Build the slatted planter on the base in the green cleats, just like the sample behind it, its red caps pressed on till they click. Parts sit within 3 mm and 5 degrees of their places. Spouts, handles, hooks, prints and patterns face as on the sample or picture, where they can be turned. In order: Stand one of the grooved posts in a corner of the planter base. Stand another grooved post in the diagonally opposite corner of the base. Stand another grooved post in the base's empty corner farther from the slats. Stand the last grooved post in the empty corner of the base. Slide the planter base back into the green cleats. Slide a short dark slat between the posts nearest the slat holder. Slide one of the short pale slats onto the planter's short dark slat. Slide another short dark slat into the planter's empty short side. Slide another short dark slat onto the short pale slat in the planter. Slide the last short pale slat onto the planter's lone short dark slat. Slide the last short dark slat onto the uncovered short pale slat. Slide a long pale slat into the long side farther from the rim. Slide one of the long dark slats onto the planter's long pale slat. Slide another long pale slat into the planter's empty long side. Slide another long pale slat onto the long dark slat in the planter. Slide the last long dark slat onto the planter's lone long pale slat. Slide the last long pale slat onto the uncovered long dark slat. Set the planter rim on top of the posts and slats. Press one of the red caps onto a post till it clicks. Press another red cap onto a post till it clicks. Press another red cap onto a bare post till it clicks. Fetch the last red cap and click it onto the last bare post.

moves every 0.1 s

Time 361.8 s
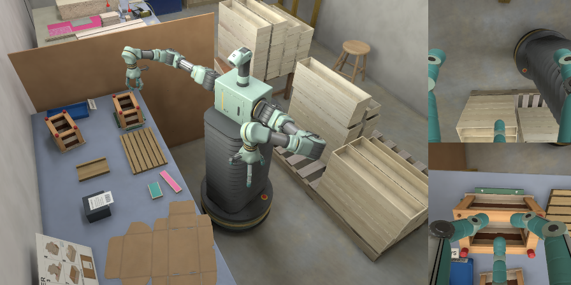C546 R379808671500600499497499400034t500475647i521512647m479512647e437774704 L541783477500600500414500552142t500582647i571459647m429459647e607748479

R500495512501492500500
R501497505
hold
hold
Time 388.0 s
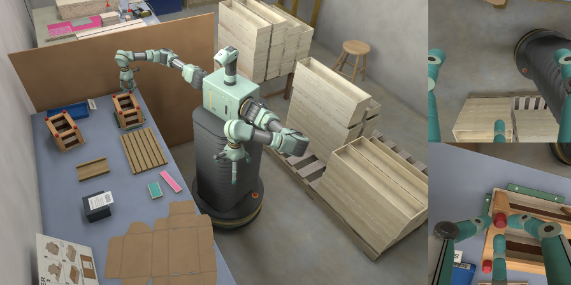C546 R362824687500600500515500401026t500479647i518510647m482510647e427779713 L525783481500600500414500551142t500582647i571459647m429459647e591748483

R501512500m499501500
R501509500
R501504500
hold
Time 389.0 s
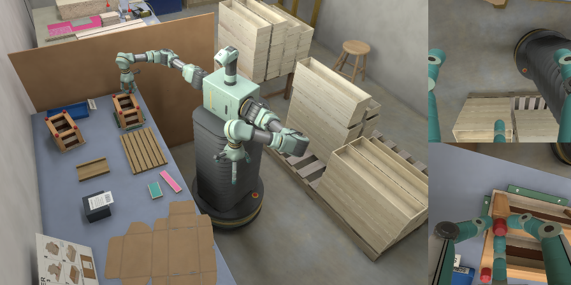C546 R363828687500600500515500401022t500482647i517509646m484509647e427780714 L524783481500600500414500552142t500582647i571459647m429459647e591748483

Rt500503499i496498498m505497498
R501497500t500508496i490494495m511494494
Rt500507497i491495496m509495495
hold
Rt500507497i490495495m510494494
R502497500t500508496i489494494m512493494
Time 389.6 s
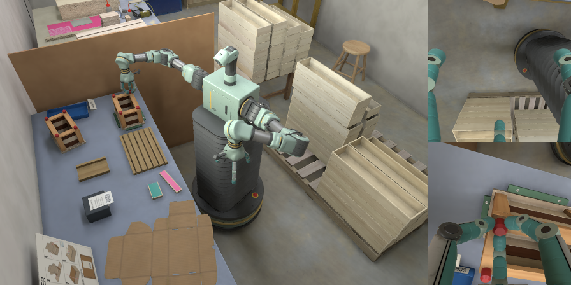C546 R362828687500600500515500401016t500484646i514508646m486508646e427780714 L524783481500600500414500552142t500582647i571459647m429459647e591748483

Rm512493493
Rm511494494
hold
Rt500492500i506503499m495503499
Rt500485499i508505498m492505498
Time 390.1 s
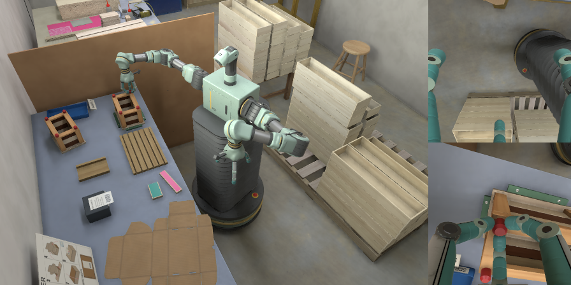C546 R363828687500600500515500401020t500482645i516509645m485509645e427780714 L524783481500600500414500552142t500582647i571459647m429459647e591748483

Rt500486498i508505498m492505498
Rt500492500i508505500m491505500
Rt500501502i503502502m496502502
Rt500504502i500500502m500500502
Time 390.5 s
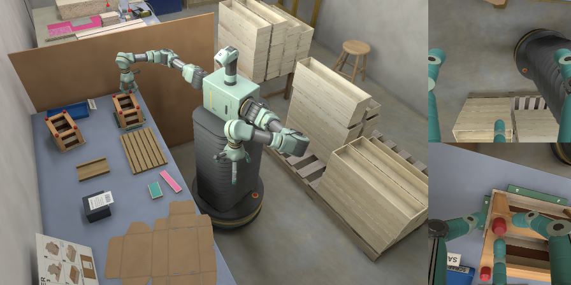C546 R363828687500600500515500401039t500472646i524513645m476514645e427780714 L525783481500600500414500552142t500582647i571459647m429459647e591748483

Rt500504501i498499502
R501498500m502499501
hold
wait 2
R501490500t500495500i504503500m496502500
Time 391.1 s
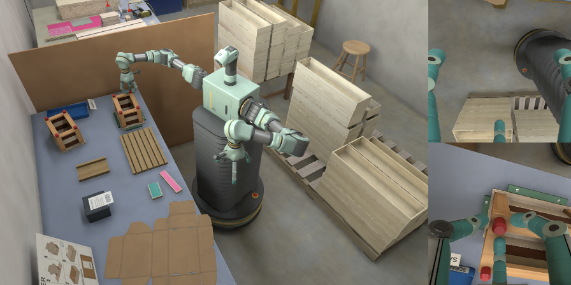C546 R362828687500600500515500401034t500475646i522512646m478513647e427780714 L524783481500600500414500552142t500582647i571459647m429459647e591748483

R502480500t500487500i512507500m489507500
R504464499t500479500i518511500m482511500
R508454498t500475500i523513500m478513500
R518450494t500474500i524514500m476514500e501485501 Le499499500
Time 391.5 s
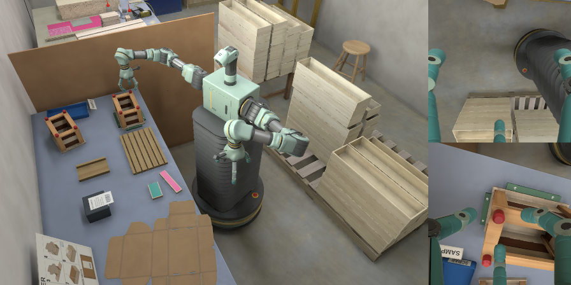C546 R363820687500600499515500401064t500459646i534520647m466520647e426777713 L524783481500600500414500552142t500582647i571459647m429459647e591748483

R530454490t500477500i525514499m475514499e508483507 Le499499500
R543462486t500473500i524514499m475514499e517481513
R550468484t500479500i518510499m481510499e521482515
R553473483e524479516
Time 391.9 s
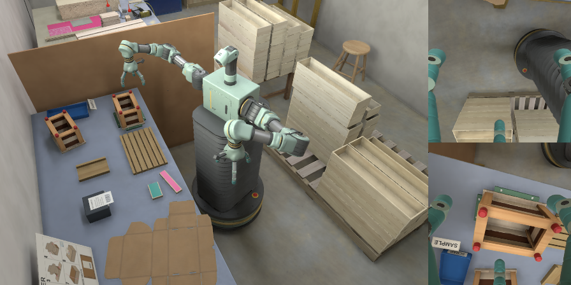C546 R375804683499600500515500401140t500422647i567539647m433539647e431771717 L524783481500600500414500551142t500582647i571459647m429459647e591748483

R552476484i504502500e523480514
R546479485e520480511
R538482487e516483508
R527487491e510486504
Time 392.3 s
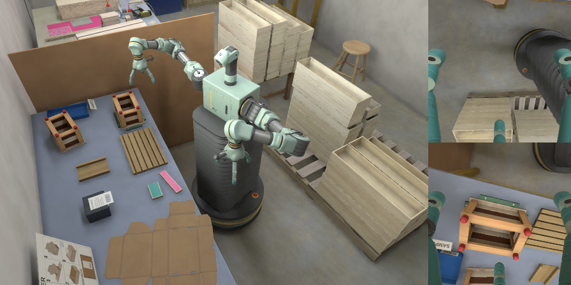C546 R391797677499600500515500401142t500418647i571541646m429541646e439765721 L525783481500600500414500552142t500582647i571459647m429459647e591748483

R518491495e507491503
R510495498e503495501
hold
R502499500500500500500
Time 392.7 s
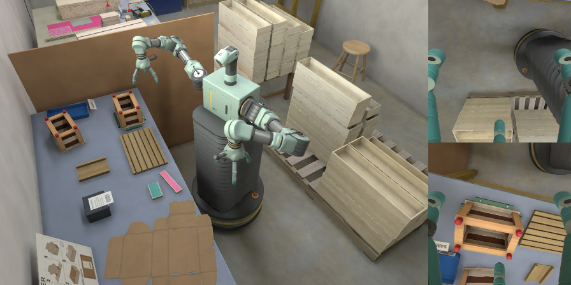C546 R395795675500600500515500401142t500418647i571541646m429541646e441762722 L525783481500600500414500552142t500582647i571459647m429459647e591748483

hold
hold
hold
hold
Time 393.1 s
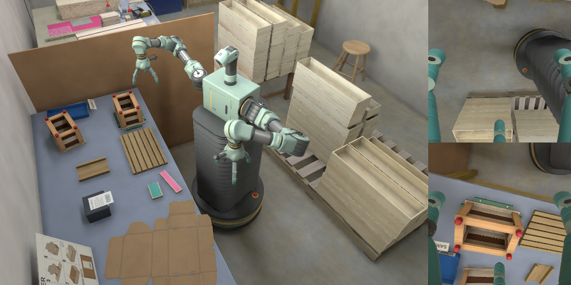C546 R395795675500600500515500401142t500418647i571541646m429541646e441762722 L525783481500600500414500552142t500582647i571459647m429459647e591748483

hold
hold
hold
hold
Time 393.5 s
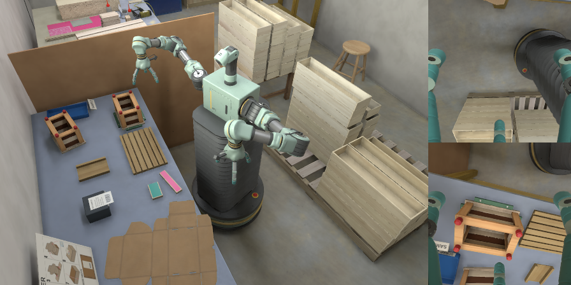C546 R395795675500600500515500401142t500418647i571541646m429541646e441762722 L525783481500600500414500552142t500582647i571459647m429459647e591748483

done
